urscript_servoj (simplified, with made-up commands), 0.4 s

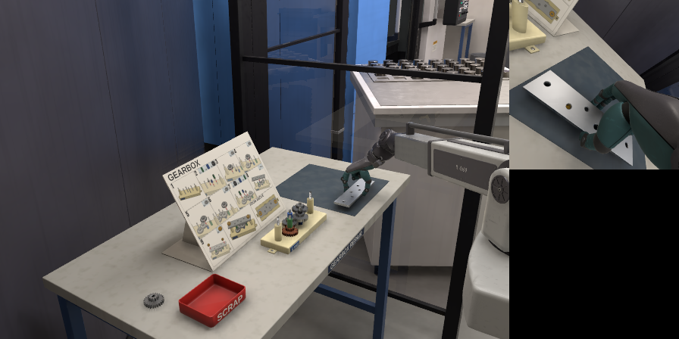R joints 46 78 203 33 -55 -61, 625 -463 27, 0 0 -100, 100 3 0, 51, tips 16 15 122, 24 81 123, 7 81 122, -8 28 64, -17 31 56. Torso joints 711. Base. Camera 22 999 778, 53 -75 -39, -82 -57 -3
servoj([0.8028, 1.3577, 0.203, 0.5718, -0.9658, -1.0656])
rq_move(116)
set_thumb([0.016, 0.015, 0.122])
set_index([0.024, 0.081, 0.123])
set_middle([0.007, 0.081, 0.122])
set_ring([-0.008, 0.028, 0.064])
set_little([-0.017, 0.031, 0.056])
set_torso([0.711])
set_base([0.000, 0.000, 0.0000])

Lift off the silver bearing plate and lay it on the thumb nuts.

servoj([0.8033, 1.3577, 0.204, 0.5719, -0.9665, -1.0661])
rq_move(109)
set_thumb([0.016, 0.013, 0.122])
set_index([0.024, 0.083, 0.123])
set_middle([0.007, 0.082, 0.123])
set_little([-0.018, 0.031, 0.057])
